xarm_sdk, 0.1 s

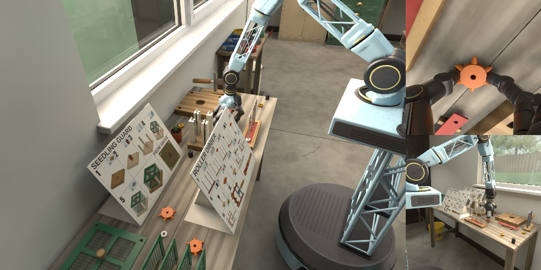R 673 47 24, 0 0 -100, 68 74 0, 43, tips 0 -35 176, 30 122 159, 0 32 178, -30 118 163. Camera 125 1133 877, 44 -66 -61, -84 -54 -3
arm.set_servo_cartesian([673.0, 47.4, 23.9, 179.9, 0.1, 137.5])
arm.set_gripper_position(242)
arm.move_thumb(0.0, -34.6, 175.7)
arm.move_index(30.3, 121.9, 159.3)
arm.move_middle(0.0, 32.1, 177.8)
arm.move_ring(-30.3, 118.0, 162.8)

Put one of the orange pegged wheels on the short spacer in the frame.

arm.set_servo_cartesian([673.1, 47.4, 24.4, 179.9, 0.1, 137.5])
arm.set_gripper_position(155)
arm.move_thumb(0.0, -23.5, 173.1)
arm.move_index(30.3, 114.0, 165.2)
arm.move_middle(0.0, 15.3, 173.3)
arm.move_ring(-30.3, 112.3, 167.4)
